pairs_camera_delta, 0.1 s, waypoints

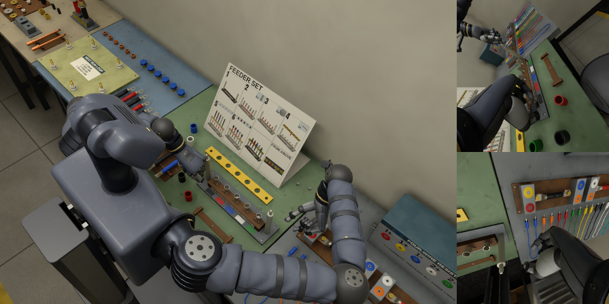R 198 220 1169, -83 44 34, 55 71 44, 19, tips 15 23 124, 15 70 125, 7 43 74, -10 40 66, -21 39 60. L -121 89 1339, 7 52 85, -78 -50 37, 1, tips 18 -34 106, 18 -58 108, 7 -44 67, -10 -42 60, -22 -41 55. Base. Camera 2027, 0 -60 -80

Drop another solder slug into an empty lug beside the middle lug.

R: position x=+0 y=+0 z=+0 grip=+1 thumb thumb_x=+0 thumb_y=+0 thumb_z=+0 index index_x=+0 index_y=+1 index_z=+0 middle middle_x=+0 middle_y=+0 middle_z=-1 ring ring_x=+0 ring_y=+1 ring_z=-1 little little_x=+0 little_y=+0 little_z=+0 | L: position x=+49 y=-8 z=-19 rotation rx=-0.1 ry=-7.0 rz=-9.1 grip=-1 thumb thumb_x=+1 thumb_y=-2 thumb_z=-2 index index_x=+1 index_y=+2 index_z=-1 middle middle_x=+0 middle_y=+0 middle_z=+0 ring ring_x=+0 ring_y=+0 ring_z=+0 little little_x=+1 little_y=+1 little_z=-1 | base forward=+0 left=+0 turn_left=+0.0
